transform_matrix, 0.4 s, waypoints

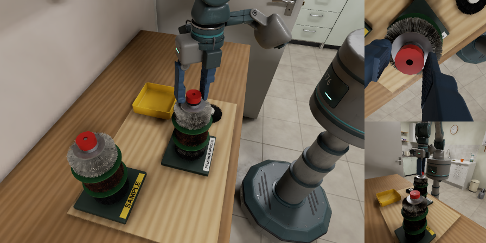R 598 218 1106, -1 -1 -100, -91 -41 1, 46. Camera 604 626 1443, 7 -67 -74, -99 -11 1
matrix: 0.409 -0.913 -0.007 0.598 -0.913 -0.409 -0.006 0.218 0.003 0.009 -1.000 1.106; gripper: 0.046

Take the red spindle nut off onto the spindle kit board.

matrix: -0.464 -0.886 -0.010 0.599 -0.886 0.464 0.006 0.237 0.000 0.011 -1.000 1.106
